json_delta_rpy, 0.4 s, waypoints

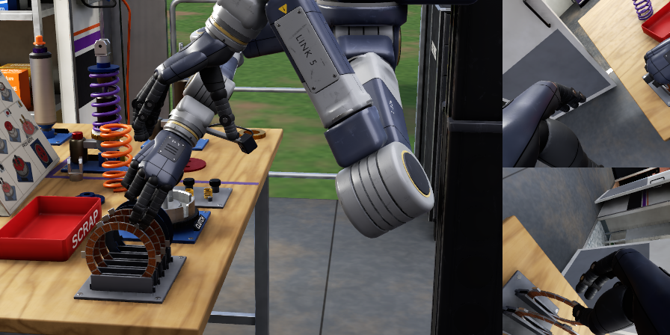R 423 202 140, 50 -1 -86, 1 100 -1, 14, tips 15 33 124, 24 62 125, 6 61 126, -10 40 66, -21 39 59. L 305 369 328, 0 0 -100, -100 0 0, 96, tips 15 12 123, 21 -106 124, 4 -106 125, -13 -107 122, -28 -104 102. Base. Camera 61 1433 603, 14 -95 -29, -99 -15 -1

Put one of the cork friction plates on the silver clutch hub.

{"right": {"position": {"x": 14.3, "y": 0.2, "z": -24.9}, "thumb": {"thumb_x": -0.1, "thumb_y": -0.2, "thumb_z": 0.0}, "index": {"index_x": 0.2, "index_y": 0.5, "index_z": 0.1}, "middle": {"middle_x": 0.0, "middle_y": 0.2, "middle_z": 0.1}, "ring": {"ring_x": -0.1, "ring_y": 0.3, "ring_z": 0.0}, "little": {"little_x": 0.6, "little_y": 0.0, "little_z": 0.1}}, "left": {"position": {"x": 0.0, "y": 0.1, "z": 0.0}, "rotation": {"roll": 0.1, "pitch": -0.1, "yaw": 0.0}}}
